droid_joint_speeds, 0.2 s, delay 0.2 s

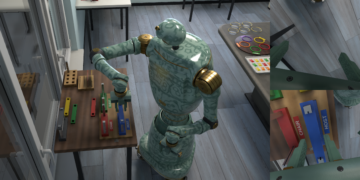R joints 98 25 -85 110 127 -116 68, 439 -64 929, 0 0 -100, -82 57 0, 38. L joints -3 9 -7 125 61 -140 76, 318 234 685, 0 0 -100, -18 98 0, 110. Torso joints 255. Base. Camera 1097 775 2029, -50 -55 -67, -75 66 2

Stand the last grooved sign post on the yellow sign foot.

[0.05, 0.00, 0.00, -0.01, 0.06, -0.01, 0.01, 0.66, 0.00, 0.00, 0.00, 0.00, 0.00, 0.00, 0.00, 0.00, 0.000, 0.000, 0.000, 0.00]
